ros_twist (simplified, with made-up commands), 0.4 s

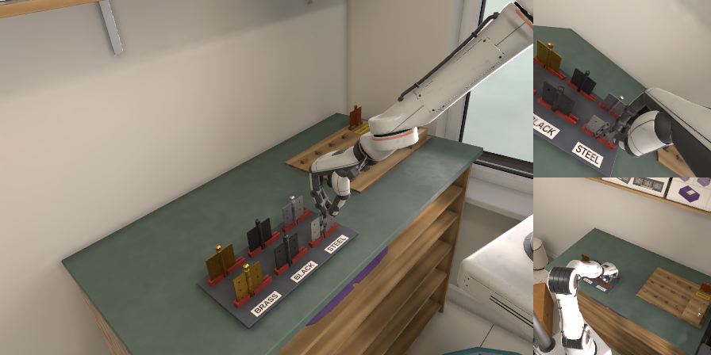R 483 286 86, 6 1 -100, 97 24 7, 0, tips 21 56 176, 34 75 178, 9 75 178, -14 61 79, -31 59 72. Base. Camera -154 782 671, 76 -39 -51, -51 -85 -11

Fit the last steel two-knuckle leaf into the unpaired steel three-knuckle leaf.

twist: {linear: {x: -0.005, y: 0.011, z: 0.000}, angular: {x: 0.00, y: 0.00, z: 0.00}}
gripper: {position: 0.000}
thumb: {thumb_x: 0.000, thumb_y: 0.000, thumb_z: 0.000}
index: {index_x: 0.000, index_y: 0.000, index_z: 0.000}
middle: {middle_x: 0.000, middle_y: -0.003, middle_z: -0.001}
ring: {ring_x: 0.000, ring_y: 0.000, ring_z: 0.000}
little: {little_x: 0.000, little_y: 0.000, little_z: 0.000}
cmd_vel: {linear: {x: 0.000, y: 0.000}, angular: {z: 0.000}}
